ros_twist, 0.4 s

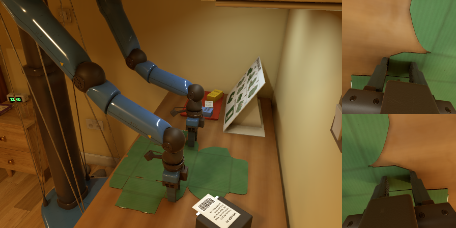R 614 -190 15, -2 8 -100, 18 -98 -8, 45. L 557 128 15, 1 -8 -100, 17 -98 8, 46. Base. Camera 899 -817 679, -38 80 -47, 90 43 0

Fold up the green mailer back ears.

right_twist: {linear: {x: -0.001, y: 0.009, z: 0.025}, angular: {x: 0.00, y: 0.00, z: 0.00}}
right_gripper: {position: 0.045}
left_twist: {linear: {x: 0.002, y: -0.007, z: 0.025}, angular: {x: 0.00, y: 0.00, z: 0.00}}
left_gripper: {position: 0.045}
cmd_vel: {linear: {x: 0.000, y: 0.000}, angular: {z: 0.000}}
